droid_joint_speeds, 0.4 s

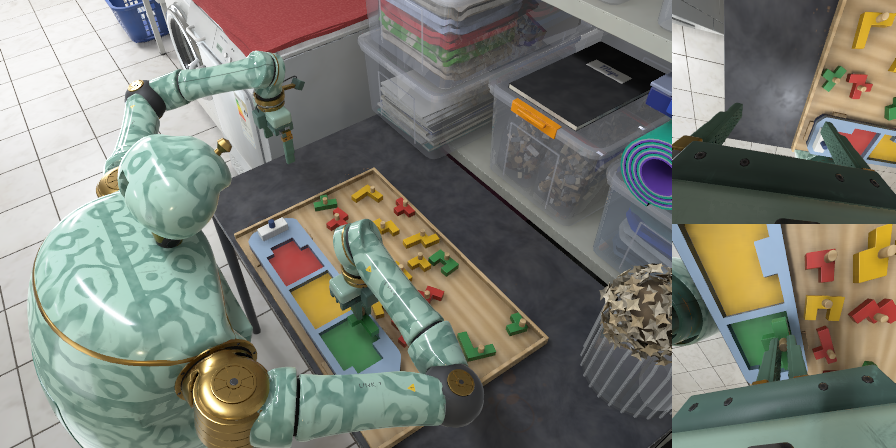R joints 94 30 -79 122 -141 124 -42, 431 -86 88, -1 0 -100, 100 0 -1, 10. L joints 107 72 -77 109 139 -127 82, 494 383 170, 0 0 -100, -1 -100 0, 110. Torso joints 161. Base. Camera 131 -606 1014, 30 60 -74, 85 -52 -7

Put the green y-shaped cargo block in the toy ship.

[-0.12, 0.01, -0.09, -0.03, -0.09, -0.13, 0.01, 1.00, 0.00, 0.00, 0.00, 0.00, 0.00, 0.00, 0.00, 0.00, 0.000, 0.000, 0.000, 0.000]
